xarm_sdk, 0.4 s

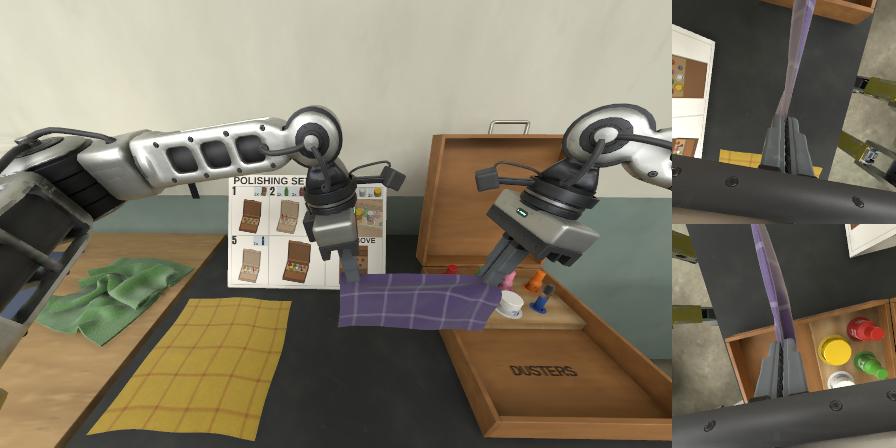R 442 -145 208, -5 24 -97, 98 22 0, 2. L 394 65 209, 5 -23 -97, -98 -21 0, 2. Base. Head 15 30. Camera 127 23 453, 84 22 -50, 25 -97 0
right.set_servo_cartesian([441.8, -144.8, 208.4, 179.9, -14.5, 102.5])
right.set_gripper_position(17)
left.set_servo_cartesian([393.8, 65.1, 208.6, 179.9, -13.9, -77.7])
left.set_gripper_position(16)
base.move(0.0, 0.0, 0.0)
head.move(14.6, 30.2)

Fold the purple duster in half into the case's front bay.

right.set_servo_cartesian([471.3, -228.3, 206.2, 179.9, -14.0, 102.8])
right.set_gripper_position(3)
left.set_servo_cartesian([421.2, -18.8, 205.3, 179.9, -13.9, -77.1])
left.set_gripper_position(4)
